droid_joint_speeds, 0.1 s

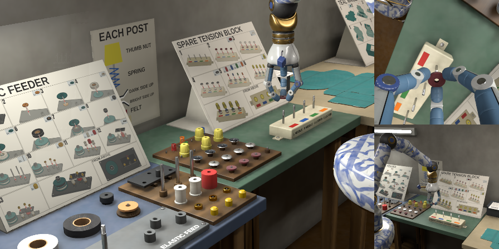R joints 10 31 -28 104 18 51 -32, 444 -240 123, -1 1 -100, 97 -25 -1, 20, tips 0 -18 147, 16 9 147, -15 9 147. Torso joints 521. Base. Camera -34 1266 582, 44 -84 -32, -89 -45 -4

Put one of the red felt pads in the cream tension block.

[0.17, 0.18, 0.06, -0.10, 0.08, -0.08, -0.15, 0.97, 0.000, 0.000, 0.000, 0.000, 0.000, 0.000, 0.000, 0.000, 0.000, 0.000, 0.000, 0.000, 0.00]
